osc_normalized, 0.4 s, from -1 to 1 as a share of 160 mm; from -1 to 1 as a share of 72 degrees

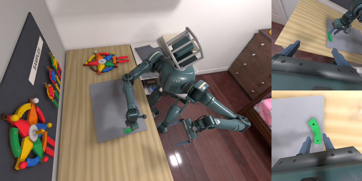R 535 40 64, 0 -1 -100, 29 96 -1, 40. L 413 294 213, 63 -45 -64, -49 -86 13, 110. Base. Camera 834 329 1077, -43 -40 -81, -73 68 5

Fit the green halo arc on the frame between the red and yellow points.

[-0.005, 0.005, -0.194, 0.000, 0.000, 0.000, 0.27, 0.000, 0.000, 0.000, 0.000, 0.000, 0.000, -1.00, 0.000, 0.000, 0.000]
